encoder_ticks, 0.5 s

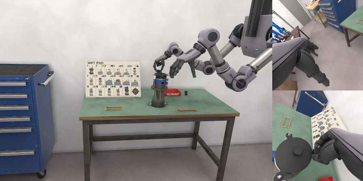R joints 26 16 95 3 -86 21, 588 -407 286, 0 1 -100, 92 -39 0, 19, tips 15 31 124, 22 65 125, 5 65 125, -12 41 58, -27 38 53. L joints 39 3 105 3 -107 1, 590 285 412, 0 0 -100, -100 0 0, 96, tips 15 12 123, 26 -105 124, 5 -106 125, -16 -106 122, -40 -102 103. Torso joints 518. Base. Camera 900 1314 653, -7 -95 -30, -100 6 4
2341,2235,3129,2081,1068,2291,19,15,31,124,22,65,125,5,65,125,-12,41,58,-27,38,53,2494,2080,3246,2082,825,2057,96,15,12,123,26,-105,124,5,-106,125,-16,-106,122,-40,-102,103,518,0,0,2048

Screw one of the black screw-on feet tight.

2480,2096,2866,1665,903,2847,4,17,41,121,22,61,124,5,59,123,-12,42,56,-27,39,52,2493,2080,3247,2082,825,2057,96,15,12,123,26,-105,124,5,-106,125,-16,-106,122,-40,-102,103,518,0,0,2048
